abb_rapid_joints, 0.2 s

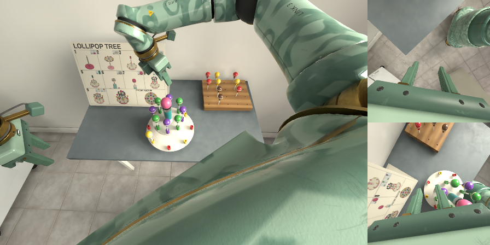R joints 98 30 -105 90 -130 114 -78, 489 -207 247, -6 -29 -95, -98 -15 11, 32. L joints 103 47 -111 111 116 -88 -1, 432 219 233, 0 0 -100, -100 -2 0, 48. Torso joints 397. Base. Head -33 60. Camera 103 -37 637, 42 -28 -86, -55 -83 0
T_ROB_R: MoveAbsJ [98.4,29.9,-105.1,90.1,-130.1,114.4,-77.5], vmax, fine, tool0;
T_ROB_R: g_MoveTo 32.1;
T_ROB_L: MoveAbsJ [103.0,47.3,-111.2,111.0,115.9,-87.8,-0.5], vmax, fine, tool0;
T_ROB_L: g_MoveTo 48.0;
Set_torso [397.0];
Set_base [0.0,0.0,0.0];
Set_head [-33.4,59.6];

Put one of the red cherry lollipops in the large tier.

T_ROB_R: MoveAbsJ [100.0,37.1,-107.8,89.3,-128.8,113.0,-84.3], vmax, fine, tool0;
Set_base [0.0,-0.1,0.0];
Set_head [-33.2,59.7];
